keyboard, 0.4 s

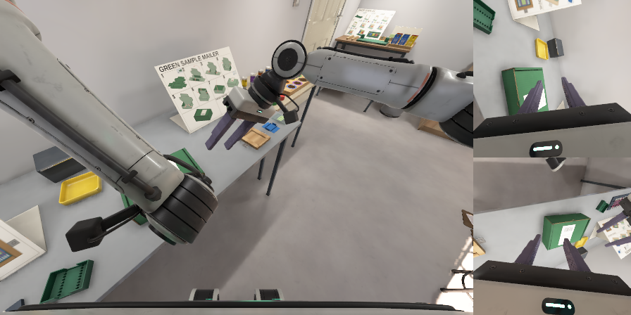R -48 311 331, -59 81 -5, -67 -52 -53, 60. L -247 291 212, -73 46 52, -29 -88 37, 50. Base. Head 0 48. Camera 491, 0 74 67, 100 0 0

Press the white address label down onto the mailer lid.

esc
